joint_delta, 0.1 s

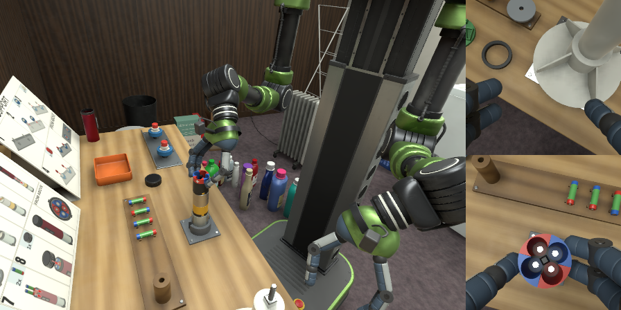R joints -12 -6 120 34 -82 94, 505 -79 182, 48 0 -88, 4 -100 2, 34, tips 0 -25 145, 12 26 146, -12 25 147. L joints 22 -7 118 46 -90 74, 511 290 170, 52 8 -85, 16 -99 0, 69, tips 0 44 146, 12 -43 147, -12 -43 147. Torso joints 666. Base. Camera 826 335 573, -61 -60 -52, -74 67 8

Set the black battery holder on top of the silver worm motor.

R500500500500500500501t500499500i500502500m500502500 L500500500500500500501t500500500i500500500m500500500 B500500500
